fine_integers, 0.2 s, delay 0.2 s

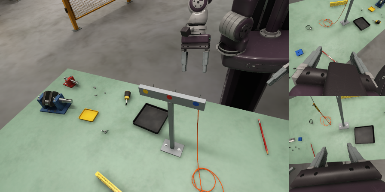R 301 -351 292, 51 2 -86, -18 -97 -13, 65. L 333 -43 227, 38 -64 -67, -86 -51 0, 94. Camera 874 -365 752, -65 -23 -72, -20 97 -13
30111,-35092,29194,-29425,3271,-7988,6511,33263,-4260,22692,22227,-12587,9881,9400

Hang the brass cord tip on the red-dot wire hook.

35202,-33367,29950,-27630,2455,-11875,4411,33268,-4263,22669,22219,-12584,9885,9400
